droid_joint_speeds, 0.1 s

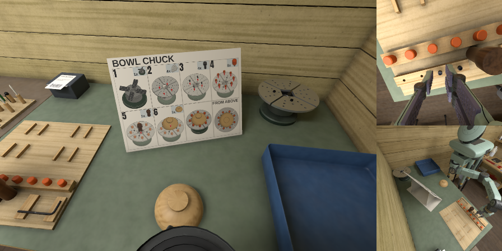R joints -106 102 84 73 81 99 53, 444 564 908, 0 0 -100, -37 -93 0, 24. Torso joints 599. Base. Head -2 45. Camera 237 -3 1331, 71 -2 -71, -3 -100 0

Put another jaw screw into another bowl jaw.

[-0.06, -0.05, 0.02, 0.11, 0.02, -0.05, -0.05, 0.86, 0.000, 0.000, 0.000, 0.00, 0.00, 0.00]
